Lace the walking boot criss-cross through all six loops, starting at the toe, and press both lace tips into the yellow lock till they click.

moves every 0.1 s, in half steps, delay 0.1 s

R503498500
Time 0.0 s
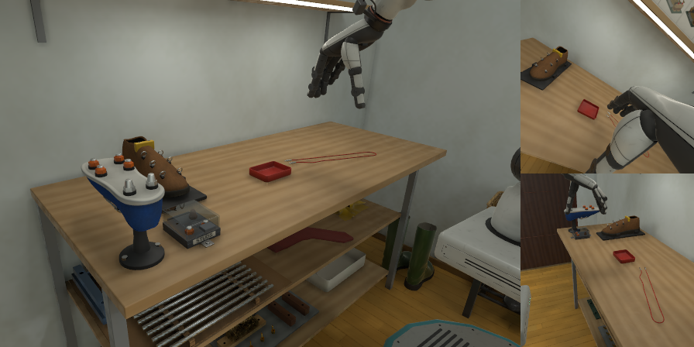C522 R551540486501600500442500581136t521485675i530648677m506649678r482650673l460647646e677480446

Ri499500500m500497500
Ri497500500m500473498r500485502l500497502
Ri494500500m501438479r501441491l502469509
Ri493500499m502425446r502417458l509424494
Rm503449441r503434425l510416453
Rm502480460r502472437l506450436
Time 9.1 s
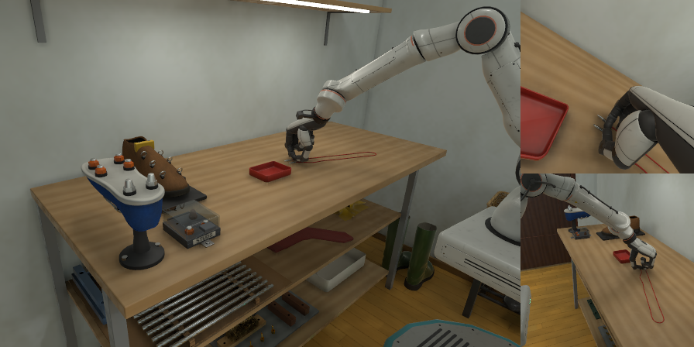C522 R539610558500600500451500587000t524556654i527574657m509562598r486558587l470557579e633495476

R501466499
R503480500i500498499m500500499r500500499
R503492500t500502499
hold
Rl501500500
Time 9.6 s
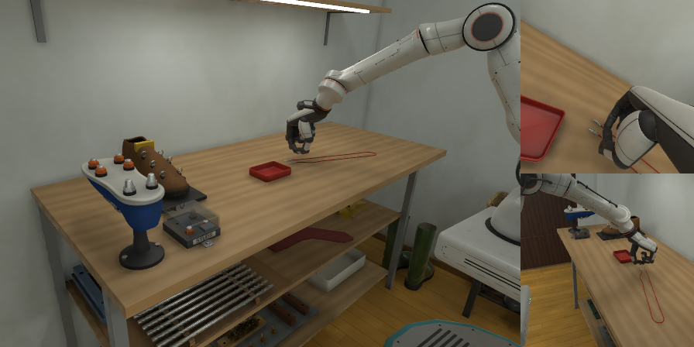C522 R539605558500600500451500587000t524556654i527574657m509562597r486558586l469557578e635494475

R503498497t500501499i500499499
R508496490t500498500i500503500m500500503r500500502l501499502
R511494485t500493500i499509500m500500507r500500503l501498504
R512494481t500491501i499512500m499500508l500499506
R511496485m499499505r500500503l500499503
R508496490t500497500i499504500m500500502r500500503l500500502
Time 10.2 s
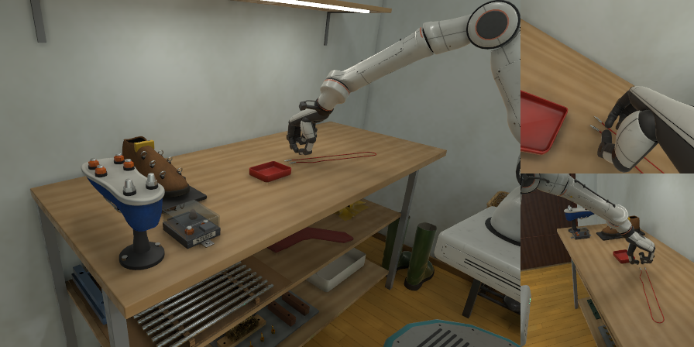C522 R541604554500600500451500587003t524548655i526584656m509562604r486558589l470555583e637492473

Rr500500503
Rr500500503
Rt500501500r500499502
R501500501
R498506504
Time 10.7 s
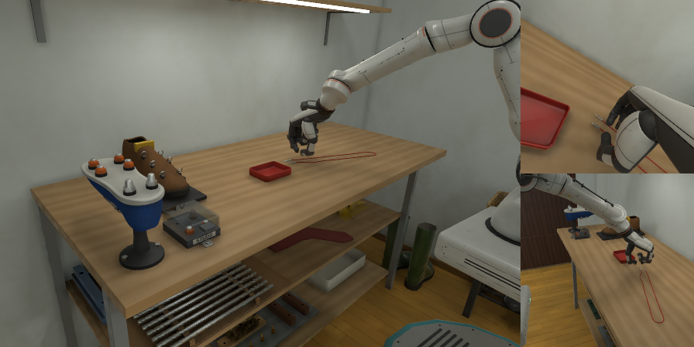C522 R541604554500600500451500587005t524547654i525586657m509562605r486557594l470555584e637492473

R497514508
R495524513
R495530513
R495528510500502500500
R497522506
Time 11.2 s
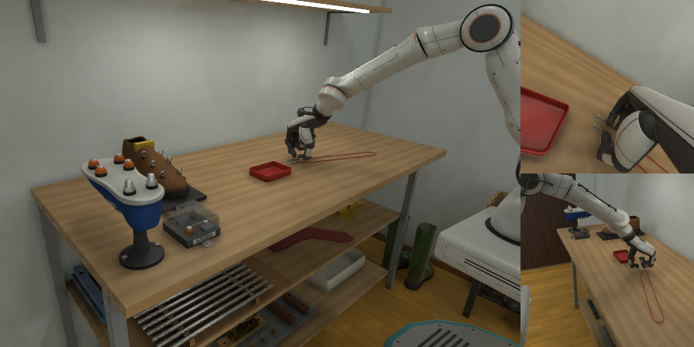C522 R539611557500600499452501588005t524548654i525586657m509562605r486557594l470555584e633496476

R500514503
R503506500
hold
R501500499
hold
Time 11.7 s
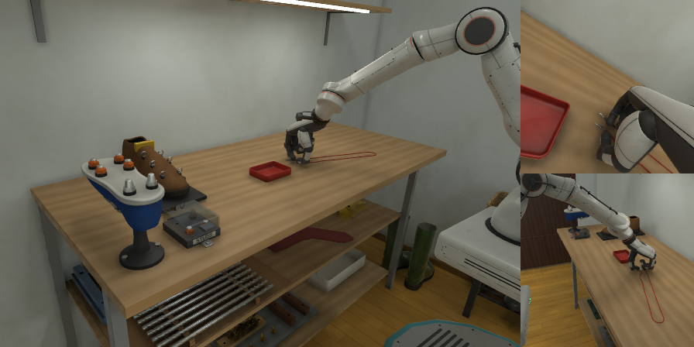C522 R539613557500600500452500588005t524548654i525586656m509562605r486557594l470555584e632496477

hold
hold
hold
hold
hold
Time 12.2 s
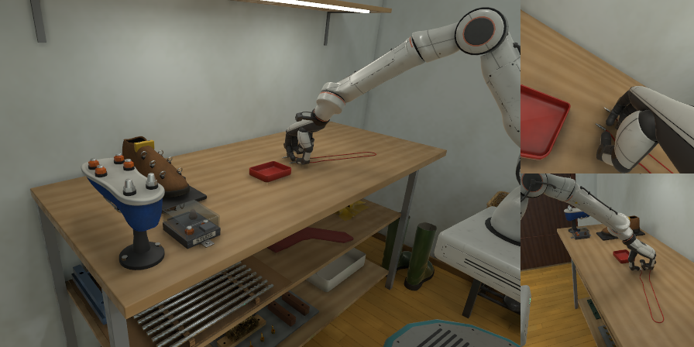C522 R539614557500600500452500588005t524548654i525586656m509562605r486557594l470555584e632497477

hold
R503500500
R503504500
hold
hold
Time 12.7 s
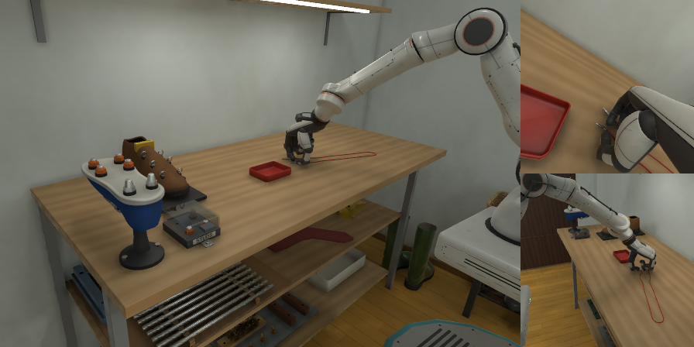C522 R539614557500600500452500588005t524548654i525586656m509562605r486557594l470555584e631497477

hold
hold
hold
hold
hold
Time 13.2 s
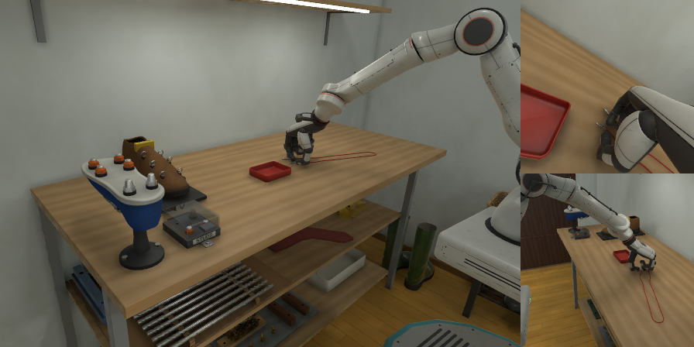C522 R539614557500600500452500588005t524548654i525586656m509562605r486557594l470555584e631497477

R501500499
R501502499
hold
R504502499
Ri500500501
hold
R503502500
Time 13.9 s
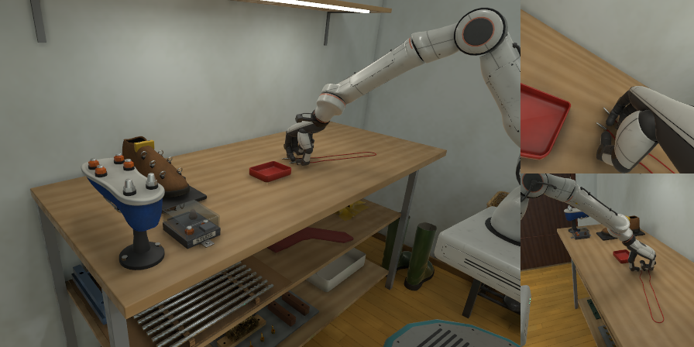C522 R539615557500600500452500588005t524548654i525586656m509562605r486557594l470555584e631497477

R503498503
R503496506
hold
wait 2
Rt500504500i500495500
Ri500496500
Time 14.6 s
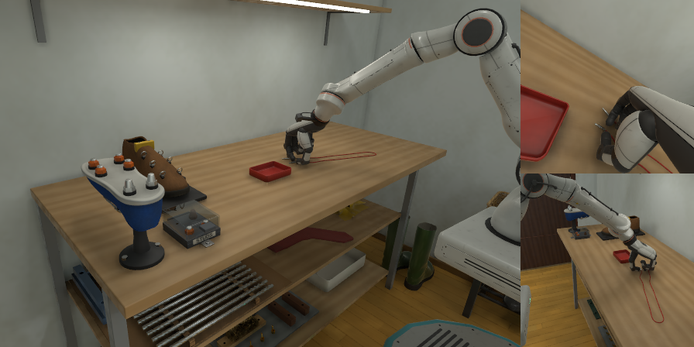C522 R539614558500600500452500588004t524548654i525586657m509562605r486557594l470555584e631497478

Rt500504500i500496500
Rt500503500i501496500
Rt500503500i501496500
Rt500503500i500496500
Rt500504500i500496500
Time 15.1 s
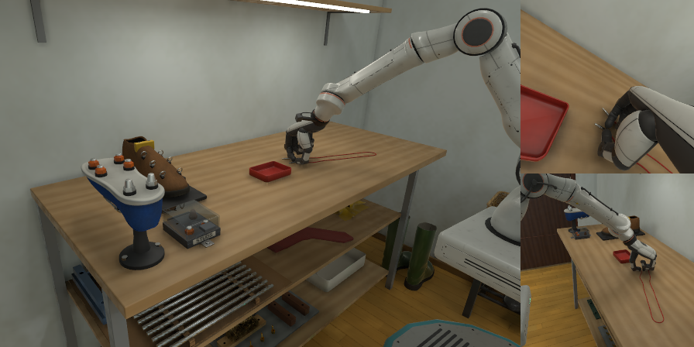C522 R539614558500600500452500588000t524554655i526579657m509562605r486557594l470555584e631497478

Rt500504500i500496500
Rt500504500
Rt500501499i500498499
Rt501503498i501496498m500500496r500501496l501501497
Rm500499495r500500496l501501496
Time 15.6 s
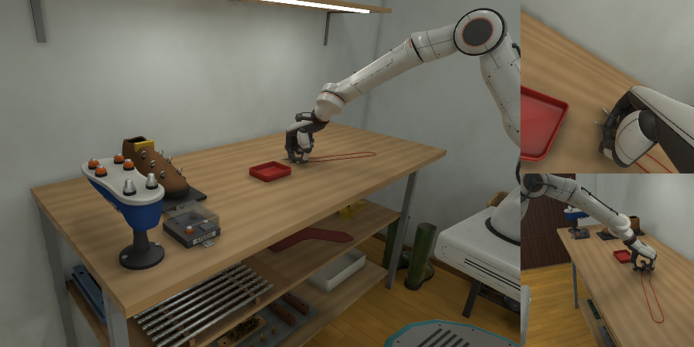C522 R539614558500600500452500588000t524557655i526576657m509562605r486557594l470555584e631497478

Ri501496498m500500495r500500496
Rt500502499m500500495r499500496l500501497
R503496500m500500496r499500496l500501497
R503484500m500501496r500501497l500501497
R501470499r500501497
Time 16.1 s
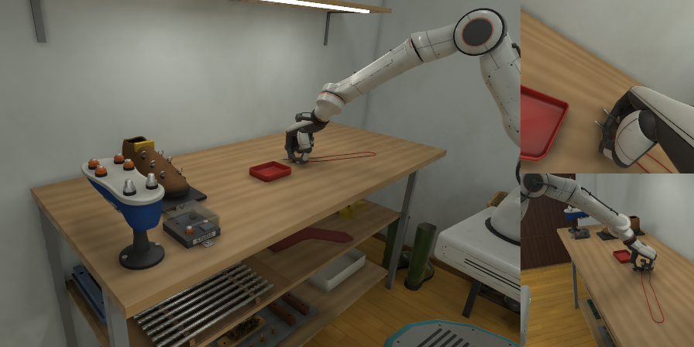C522 R539614558500600500452500588000t525557654i527575657m509562597r486557587l470557578e632497477

R501462499r500502498
R501462499
R503474500t500503499m500500499l501500499
Rr500501499
hold
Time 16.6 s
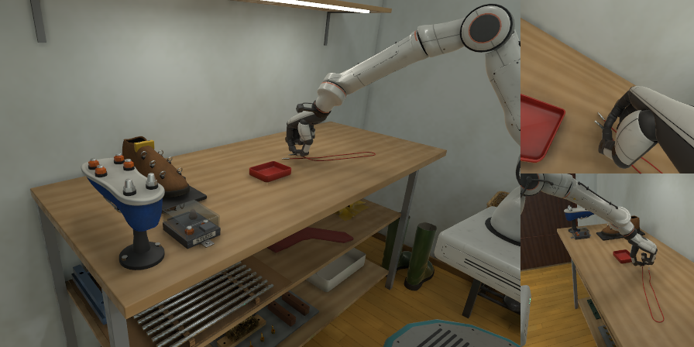C522 R539606558500600500452500588000t525557654i527575657m510563594r486559584l470558576e634495476

hold
R501496499m500500499r499500499l500500499
hold
hold
R503498500m500500499r500501499
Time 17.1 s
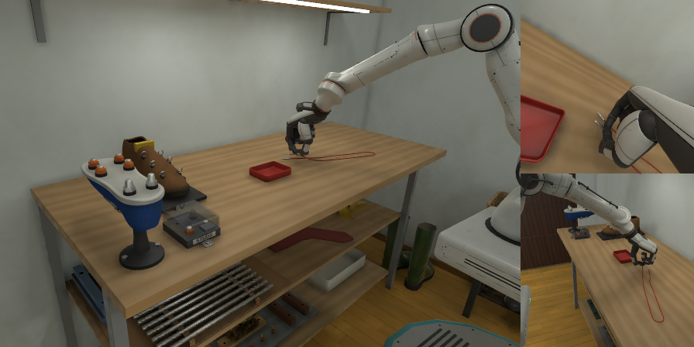C522 R539606558500600500452500588000t525558655i527575657m510563593r486559583l469558575e634495476

Rt500503498i500496498
Rr500501499l500501499
Rm500501499
hold
hold
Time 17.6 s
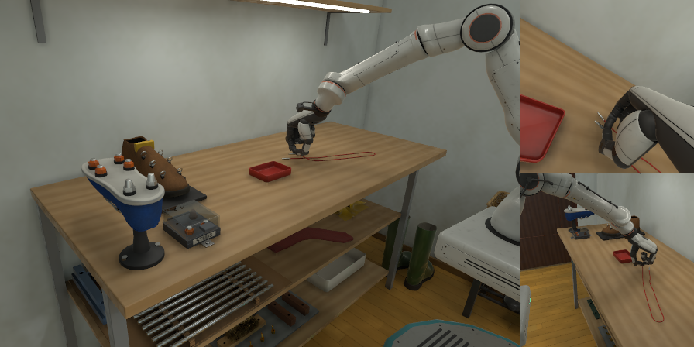C522 R539606558500600500452500588000t525557654i526575657m510563592r486560582l469559574e634495476

hold
Rr500500499
R503494497
R505488493l501500500
R508478488
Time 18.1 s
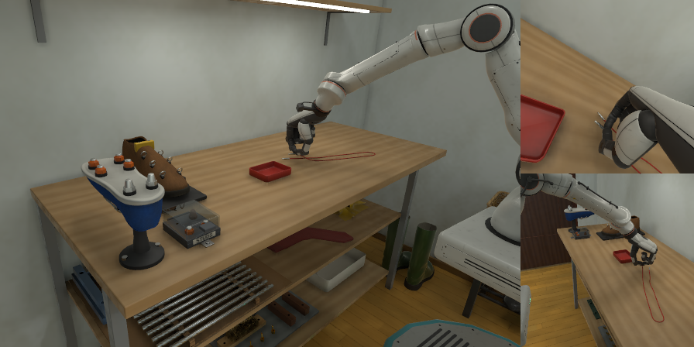C522 R539606558500600500452500588000t525557654i526575657m510564592r486560581l469559574e635494475

R509464481
R514456474
R521450467
R529450463
R535452458
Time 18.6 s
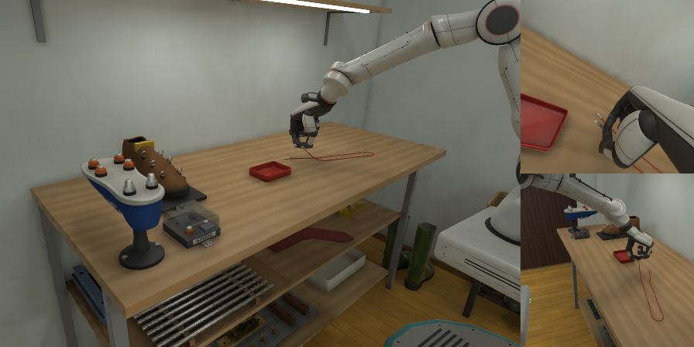C522 R543595551500600500452500588000t525557654i526575657m510564592r486560581l469559574e643488468

R542458454
R548460451
R551462449
R552462447
R552462447
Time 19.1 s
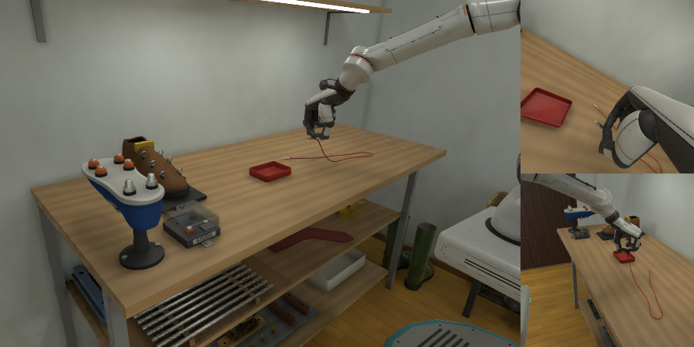C522 R554584538500600501452499588000t525557654i526575657m510564592r486560581l469559574e658482456

R548464454
R540470461
R530478470
R519488483
R509496492
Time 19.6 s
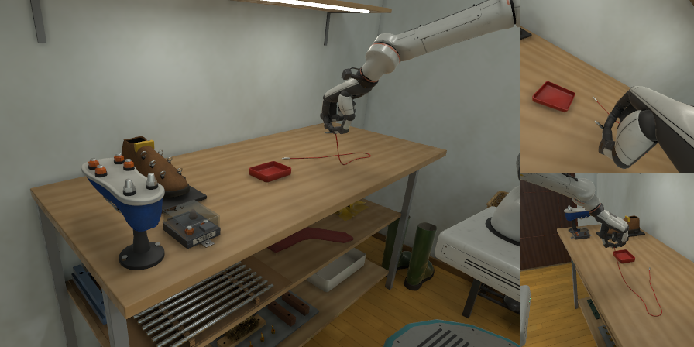C522 R565576528499600501452499588000t525557654i526575657m510564592r486560581l469559574e670480449

hold
hold
hold
hold
hold
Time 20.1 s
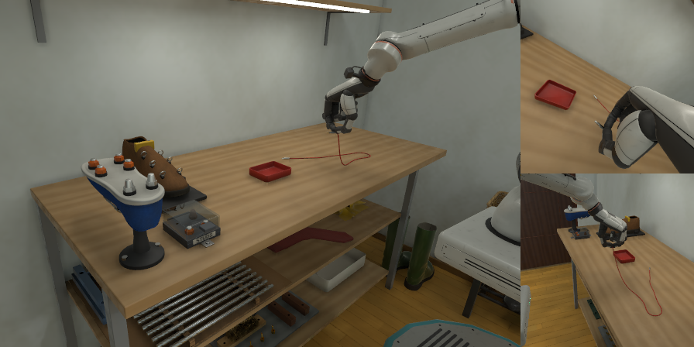C522 R565576527500600500452500588000t525557654i526575657m510564592r486560581l469559574e670480449

B500501500
B501506500
B502514500
B504523500
B505531500
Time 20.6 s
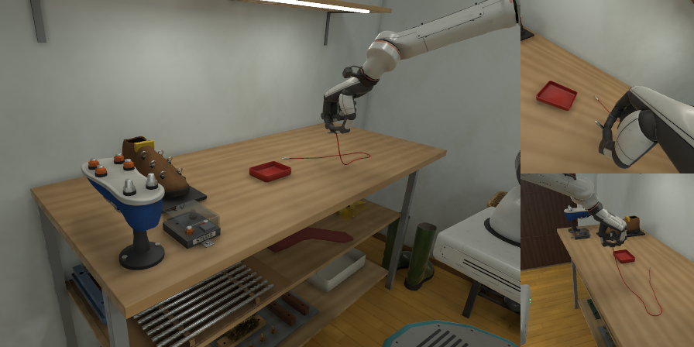C522 R562576525500600500452500588000t525557654i526575657m510564592r486560581l469559574e665480446

B507539500
B508546500
B508552500
B509557500
B510562500
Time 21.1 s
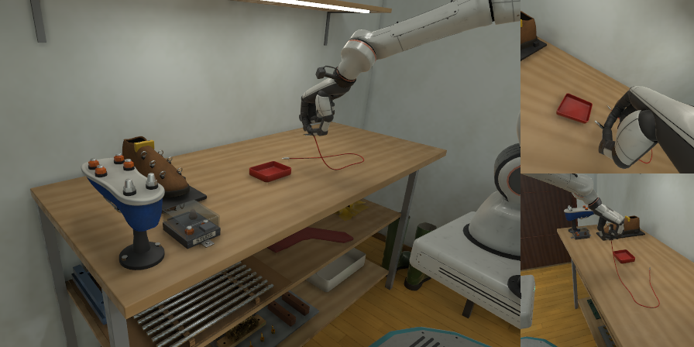C522 R540576514500600500452500588000t525557654i526575657m510564592r486560581l469559574e641480434

B511565500
B511568499
B511569499
B511568500
B511567500
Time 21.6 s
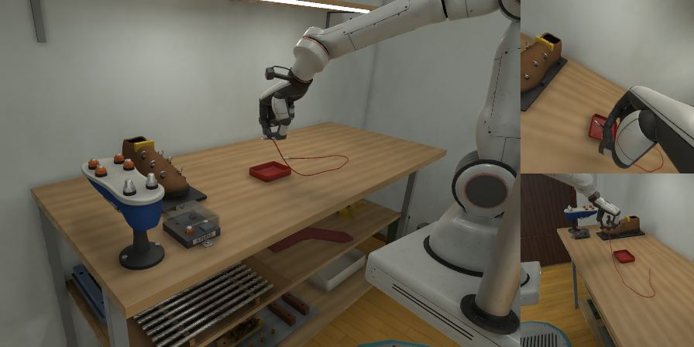C522 R506576498500600500452500588000t525557654i526575657m510564592r486560581l469559574e608480418

B511564500
B510562500
R503498500 B509558500
B508553500
B508545500
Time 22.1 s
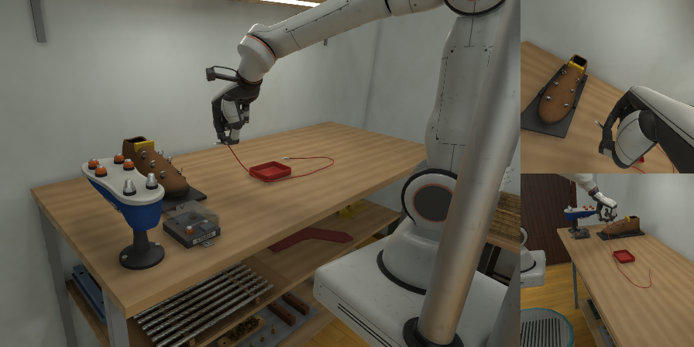C522 R475576482500600500452500588000t525557654i526575657m510564592r486560581l469559574e578480403

B507538500
B505530500
B503523500
B502514500
hold
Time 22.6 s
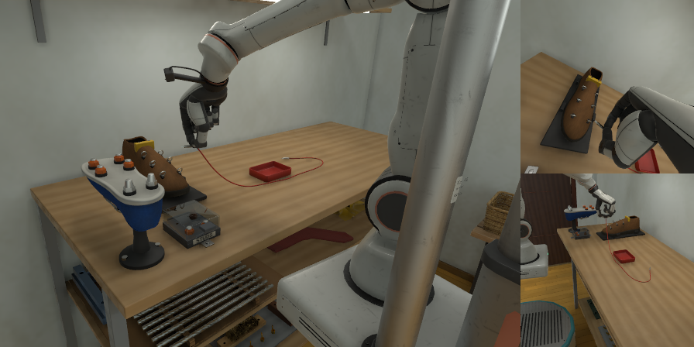C522 R460576475501600500452500588000t525557654i526575657m510564592r486560581l469559574e564480396

hold
hold
hold
hold
R503498500
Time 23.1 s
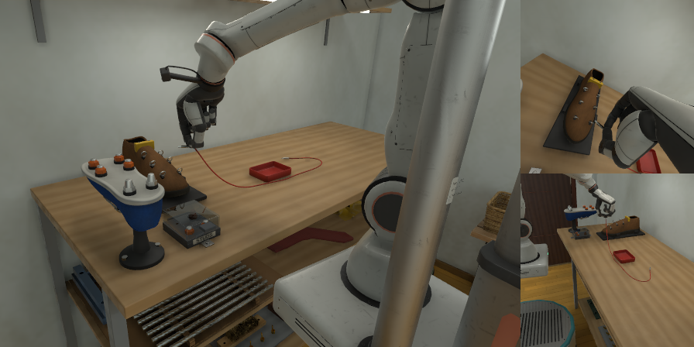C522 R459576475500600500452500588000t525557654i526575657m510564592r486560581l469559574e564480396

hold
hold
hold
hold
hold
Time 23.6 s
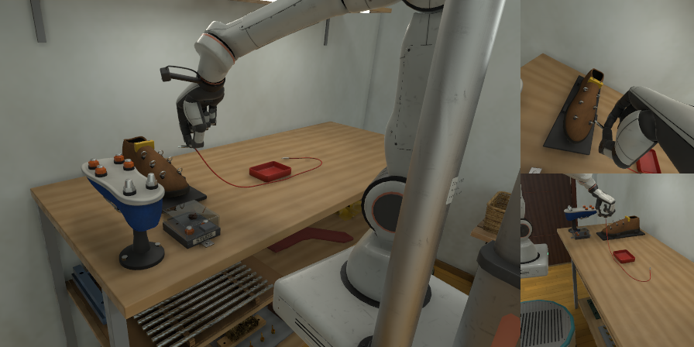C522 R460576475500600500452500588000t525557654i526575657m510564592r486560581l469559574e564480396

hold
hold
hold
hold
hold
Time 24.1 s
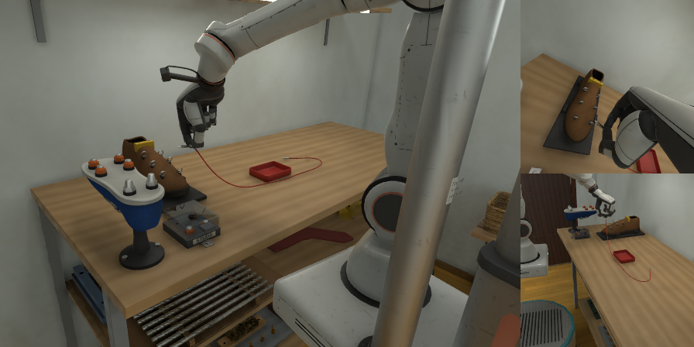C522 R460576475500600500452500588000t525557654i526575657m510564592r486560581l469559574e564480396

hold
hold
hold
hold
hold
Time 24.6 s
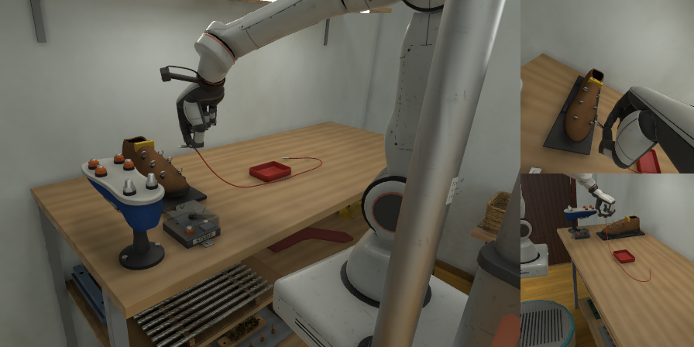C522 R460576475500600500452500588000t525557654i526575657m510564592r486560581l469559574e564480396

hold
hold
hold
hold
hold
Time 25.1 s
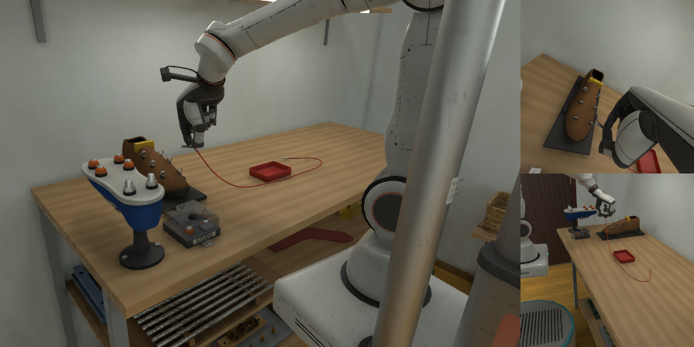C522 R460576475500600500452500588000t525557654i526575657m510564592r486560581l469559574e564480396

hold
hold
hold
hold
hold
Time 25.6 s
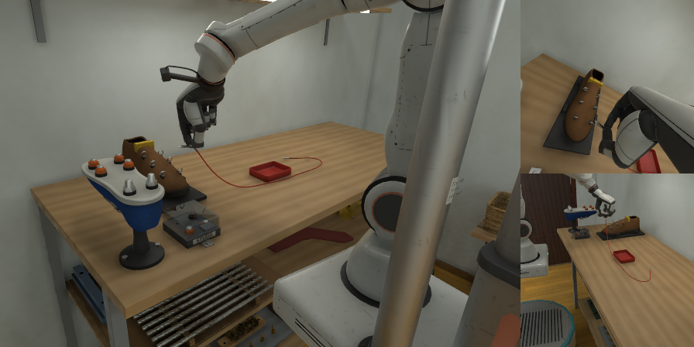C522 R460576475500600500452500588000t525557654i526575657m510564592r486560581l469559574e564480396

hold
hold
hold
R499492496500510500500
R493486490500522500500
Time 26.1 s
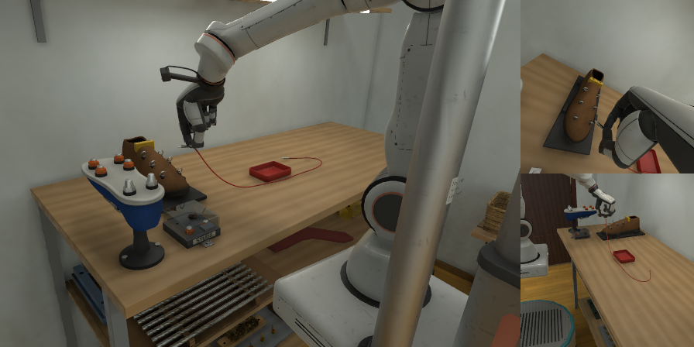C522 R460576475500600500453500588000t525557654i526575657m510564592r486560581l469559574e564480396

R487476480500538500500
R484468471500550500500
R480462466499560499500
R476460465499566499500
R475460463499566499500
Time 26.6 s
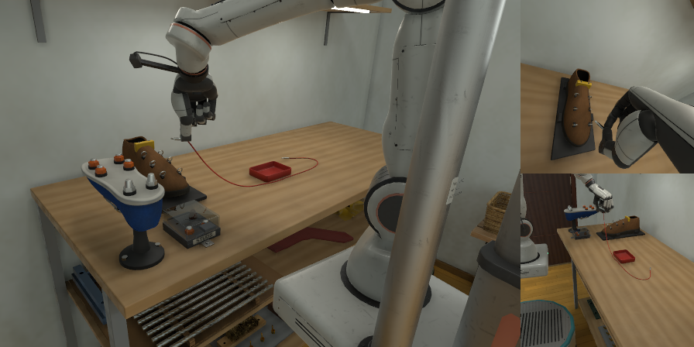C522 R455568468499600500496500600000t525557654i526575657m510564592r486560581l469559574e555481398

R476460462497566497500
R478462464497564497500
R479466468497556497500
R484474477497542497500
R492484485497528497500
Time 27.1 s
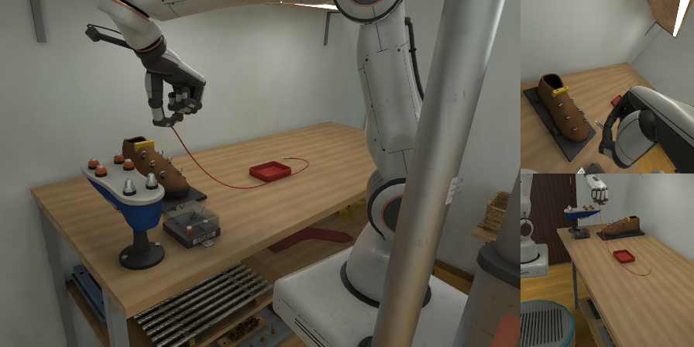C522 R448557459499600501551500586000t525557654i526575657m510564592r486560581l469559574e536486402

R499494493496514498500
hold
hold
hold
hold
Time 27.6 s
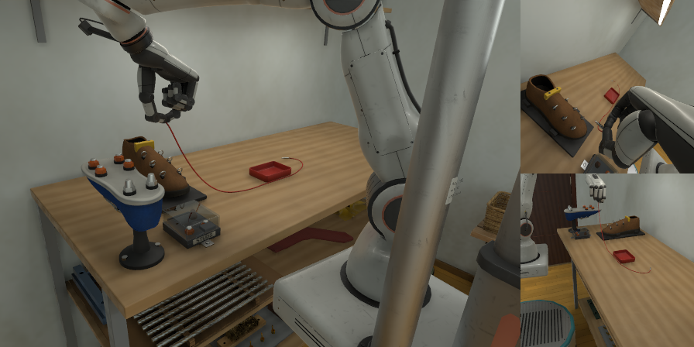C522 R448556457500600500559500581000t525557654i526575657m510564592r486560581l469559574e534487402

R503508500
R504520502
R508536503501502499500
R510548505
R508558506500502500500
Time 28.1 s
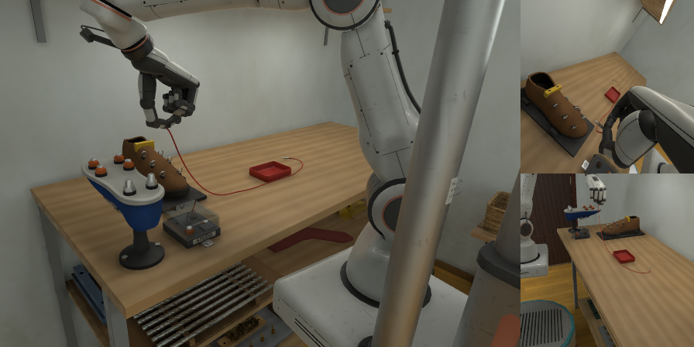C522 R448562458501600500559500581000t525557654i526575657m510564592r486560581l469559574e533487403

R510560508500504500500
R511560506500504500500
R510552505
R508540503500502500500
R504526502
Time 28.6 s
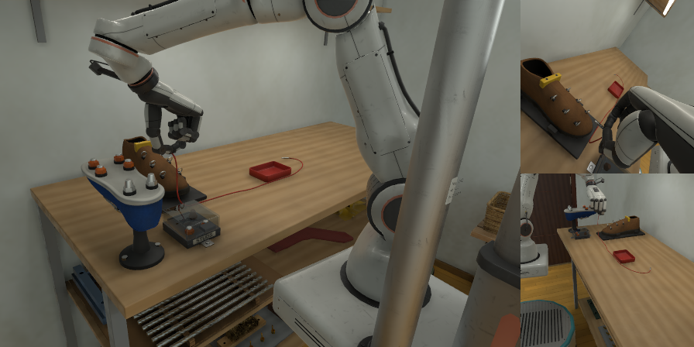C522 R450578460501600500561500579000t525557654i526575657m510564592r486560581l469559574e531489404

R504510499
hold
R503496500
hold
hold
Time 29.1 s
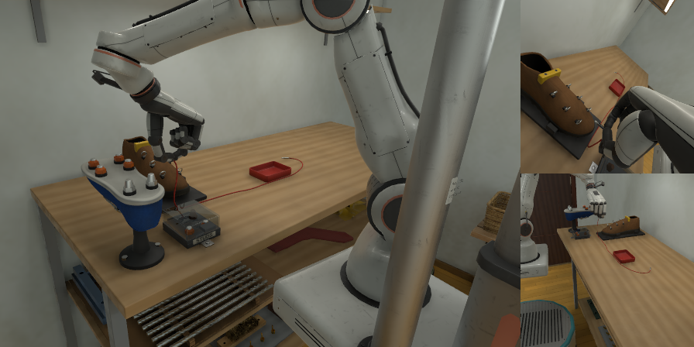C522 R451581460501600500561499579000t525557654i526575657m510564592r486560581l469559574e531489404

hold
R503506503
R503516506500498500500
R504528510499496499500
R504536513499496499500
R502540514
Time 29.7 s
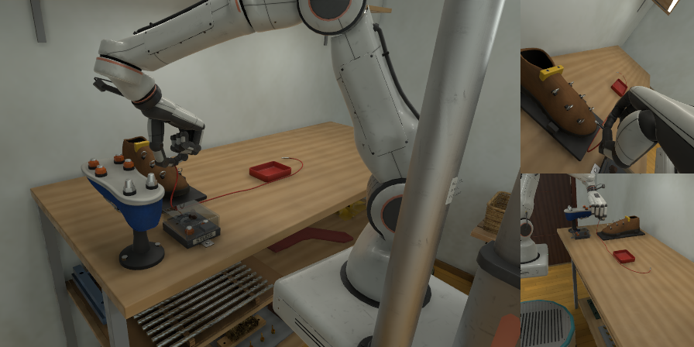C522 R451587462502600499560499580000t525557654i526575657m510564592r486560581l469559574e529490405

R498536513500498500500
R495528510
R493522507500498500500
R493514504
R496506501
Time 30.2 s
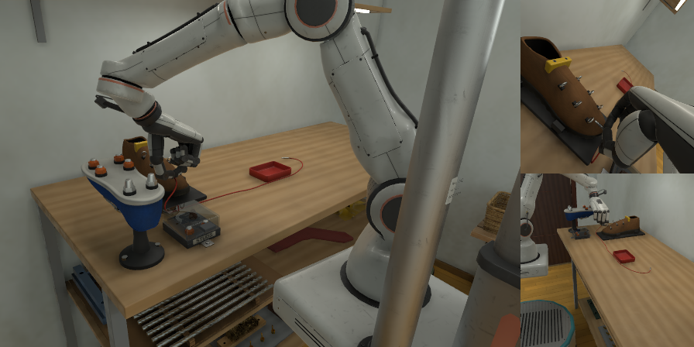C522 R449595464503600499558499581000t525557654i526575657m510564592r486560581l469559574e525492407

hold
hold
R503498500
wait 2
R501498501
R498498504
R494498505
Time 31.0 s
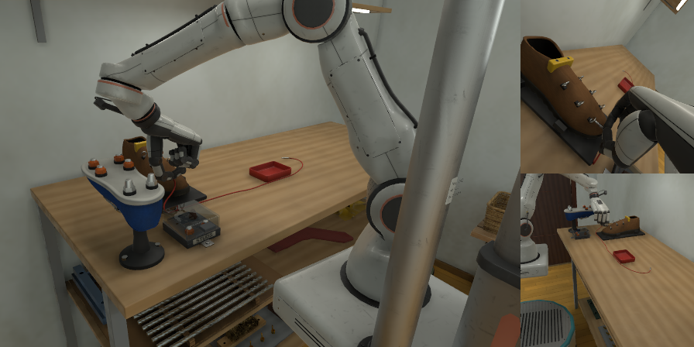C522 R448595465503600499558499581000t525557654i526575657m510564592r486560581l469559574e524493407

R493498507497502500500
R491498508
R491496511499502499500
R492498510497504497500
R491498508497504497500
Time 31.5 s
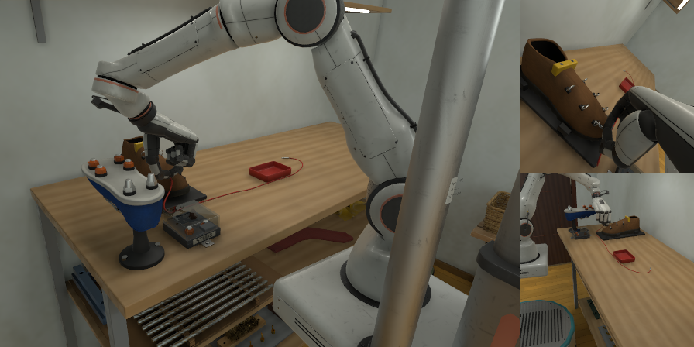C522 R446595467504600497560500580000t525557654i526575657m510564592r486560581l469559574e520495409

R491500508497504497500
R493500507496504496500
R497500506
R498498504
R500498503499500501500
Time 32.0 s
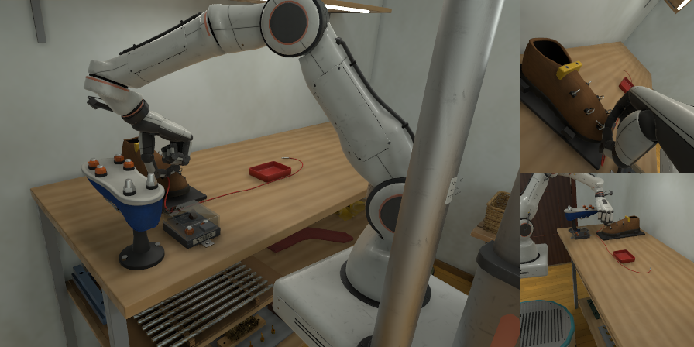C522 R444595468507600494562500578000t524557654i526575657m510564592r486560581l469559574e516498411

R500498500
R500498500500500500500
hold
hold
Rt500500499i500500498m499499502r500499502l501499502
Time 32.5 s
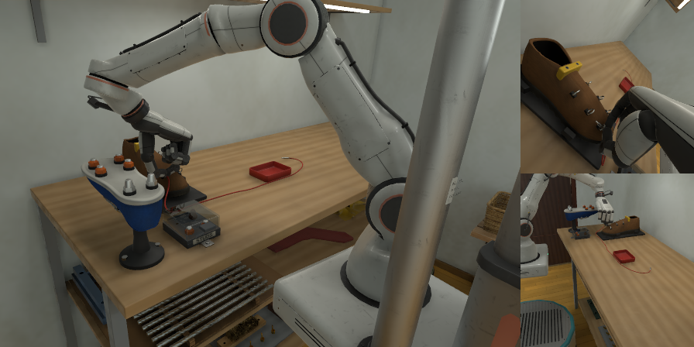C522 R444595468507600494563501578000t524557654i526575657m510564592r486560581l469559574e516499411

Rt500495500i499505499m499500503r500496505l500500504
Rt500492501i499509500m499500508r500498509l500498505
Rt500493501i499509501m500499506r500499506
Rm500500504r500500503l500499503
Ri500502500m500500503r500500503l500500502
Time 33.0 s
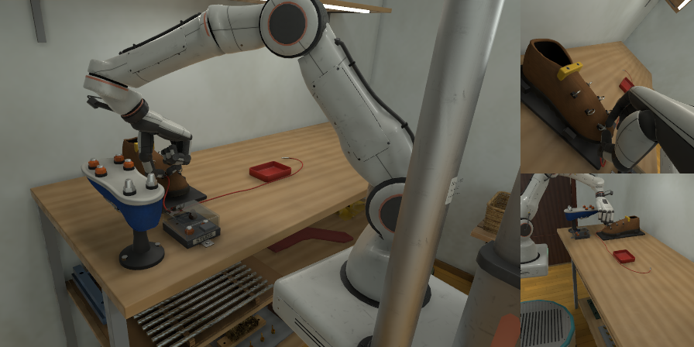C522 R443595469507600494563501578001t524550655i526583656m509562599r486557590l469557580e516499411

Rt500499500m500500503r500500503l501500502
Rm500500503r500500503l501500502
Rm500500503l501500502
hold
Rm500500502l500499502
